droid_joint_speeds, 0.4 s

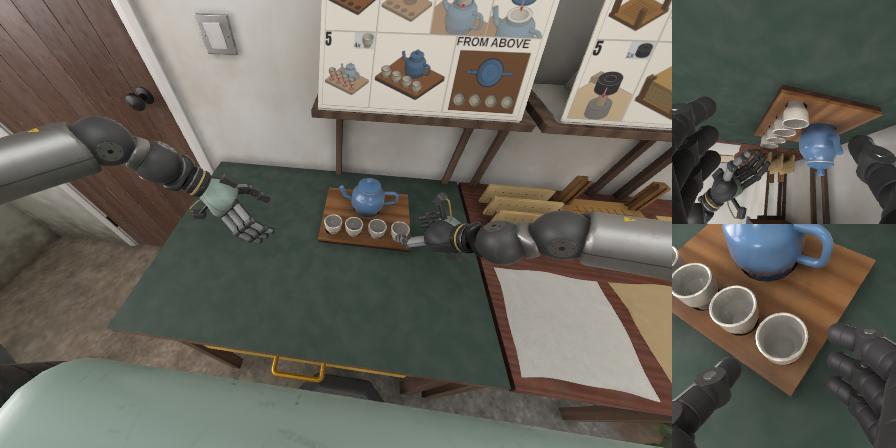R joints 101 61 -124 128 -21 -26 -169, 538 -144 866, 57 44 -70, 60 -80 0, 65, tips 0 -42 145, 23 40 146, 0 41 146, -23 41 146. L joints 103 77 -108 116 -48 23 -28, 497 240 923, 18 -63 -75, 96 27 1, 100, tips 0 60 145, 23 -58 147, 0 -58 146, -23 -58 146. Torso joints 661. Base. Camera 129 10 1381, 62 8 -78, 13 -99 0

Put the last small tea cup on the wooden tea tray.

[0.18, 0.17, 0.04, 0.24, -0.34, -0.14, 0.37, 0.40, 0.000, -0.016, 0.000, 0.000, 0.017, 0.000, 0.000, 0.017, 0.000, 0.000, 0.016, 0.000, 0.00, 0.00, 0.00, 0.00, 0.00, 0.00, 0.00, 0.21, 0.000, 0.000, 0.000, 0.000, 0.000, 0.000, 0.000, 0.000, 0.000, 0.000, 0.000, 0.000, 0.000, 0.000, 0.000, 0.000]
